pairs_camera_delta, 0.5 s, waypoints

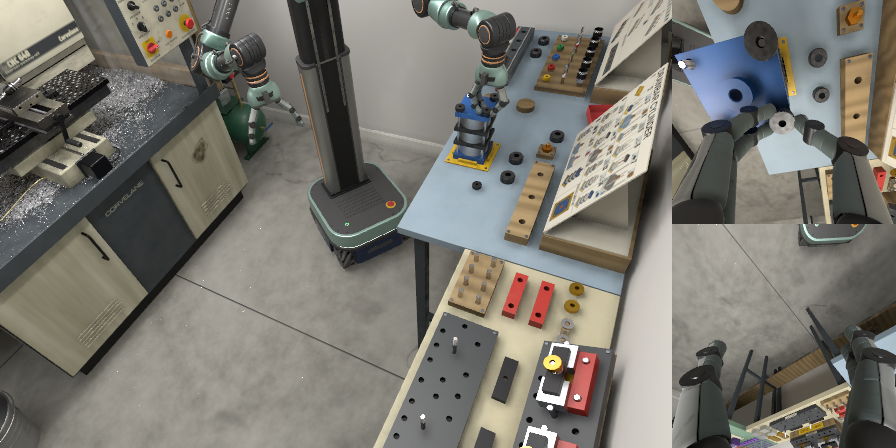R -172 -271 1316, 22 72 66, 89 -42 16, 126, tips 0 -75 146, 12 74 147, -12 74 147. L 434 -328 1312, 15 65 74, 70 46 -55, 19, tips 0 19 145, 12 -17 146, -12 -18 146. Base. Camera 1866, -15 -66 -74

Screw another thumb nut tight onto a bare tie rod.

R: position x=+0 y=+0 z=+0 | L: position x=-2 y=+1 z=+0 rotation rx=+1.7 ry=+7.3 rz=+8.2 grip=+4 thumb thumb_x=+0 thumb_y=+2 thumb_z=+0 index index_x=+0 index_y=-2 index_z=+0 middle middle_x=+0 middle_y=-2 middle_z=+0 | base forward=+0 left=+0 turn_left=+0.0
